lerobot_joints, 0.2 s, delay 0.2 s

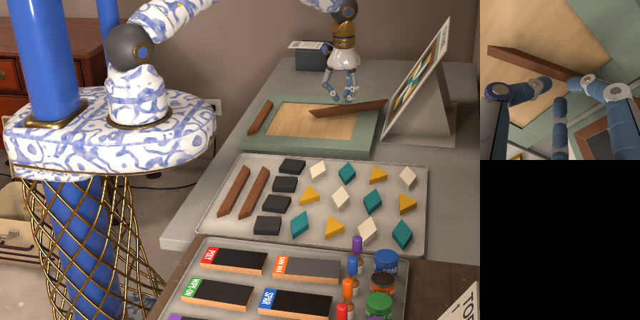R joints -59 65 -31 63 32 60 13, 495 414 877, 0 0 -100, 97 25 0, 21, tips 0 -19 145, 16 9 144, -16 9 145. Torso joints 586. Base. Camera 718 -1303 1594, -27 84 -46, 96 27 -7
{"j1.pos": -58.9, "j2.pos": 64.6, "j3.pos": -30.9, "j4.pos": 63.0, "j5.pos": 31.9, "j6.pos": 60.1, "j7.pos": 12.8, "grip.pos": 15, "thumb_x.pos": 0.0, "thumb_y.pos": -19.4, "thumb_z.pos": 145.0, "index_x.pos": 15.5, "index_y.pos": 8.9, "index_z.pos": 144.4, "middle_x.pos": -15.6, "middle_y.pos": 9.3, "middle_z.pos": 144.7, "t1.pos": 586.2, "forward.pos": 0.0, "left.pos": 0.0, "turn_left.pos": 0.0}

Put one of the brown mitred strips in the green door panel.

{"j1.pos": -60.4, "j2.pos": 63.5, "j3.pos": -33.4, "j4.pos": 67.2, "j5.pos": 34.8, "j6.pos": 58.9, "j7.pos": 27.0, "grip.pos": 19, "thumb_x.pos": 0.0, "thumb_y.pos": -21.9, "thumb_z.pos": 146.5, "index_x.pos": 18.6, "index_y.pos": 10.4, "index_z.pos": 146.4, "middle_x.pos": -17.6, "middle_y.pos": 10.4, "middle_z.pos": 146.2, "t1.pos": 586.2, "forward.pos": 0.0, "left.pos": -0.1, "turn_left.pos": 0.0}
